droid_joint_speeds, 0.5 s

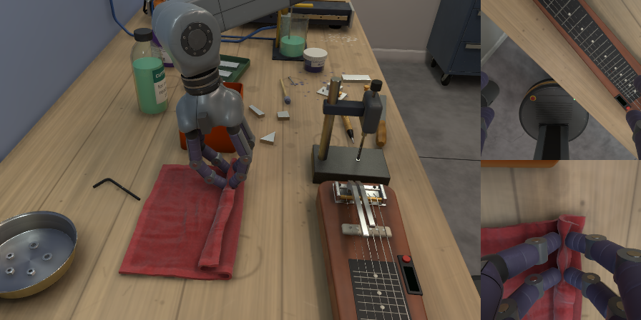R joints 48 76 -56 67 -89 90 33, 541 -580 31, -15 15 -98, -69 69 21, 3, tips 22 -8 177, 22 14 177, -22 12 177, -22 -9 177. L joints 101 20 -89 74 -82 97 -35, 616 -44 275, 0 0 -100, 0 -100 0, 151, tips 22 88 176, 22 -88 176, -22 -88 176, -22 88 176. Torso joints 612. Camera 885 -134 504, -50 -60 -62, -77 64 1

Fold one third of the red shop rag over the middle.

[0.03, -0.05, 0.01, -0.09, -0.03, 0.03, -0.04, 0.84, 0.000, -0.035, 0.005, 0.000, 0.033, 0.006, 0.000, 0.035, 0.006, 0.000, -0.040, 0.005, 0.00, 0.00, 0.00, 0.00, 0.00, 0.00, 0.00, 0.00, 0.000, 0.000, 0.000, 0.000, 0.000, 0.000, 0.000, 0.000, 0.000, 0.000, 0.000, 0.000, 0.000]
